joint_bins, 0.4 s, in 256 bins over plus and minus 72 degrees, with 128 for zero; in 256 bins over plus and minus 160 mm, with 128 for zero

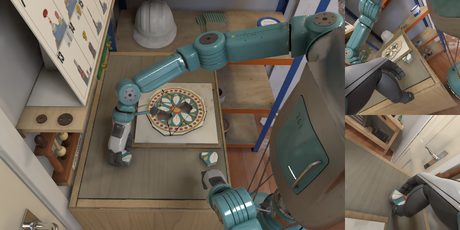R joints 77 14 -84 42 107 -51 -52, 616 -82 32, 0 0 -100, 39 92 1, 36, tips 15 20 124, 21 71 125, 4 72 125. L joints 50 45 -59 126 69 -68 -10, 349 83 87, 0 0 -100, -19 98 0, 50, tips 15 -14 125, 21 -79 126, 4 -79 125. Torso joints 362. Base. Camera 479 389 842, -3 -62 -79, -100 3 1

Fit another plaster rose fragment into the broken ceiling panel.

133 135 126 140 127 127 136 57 128 128 128 128 128 128 128 128 128 128 128 128 128 128 128 128 133 128 128 128 128 128 128 128 128 128 129 128 128 128
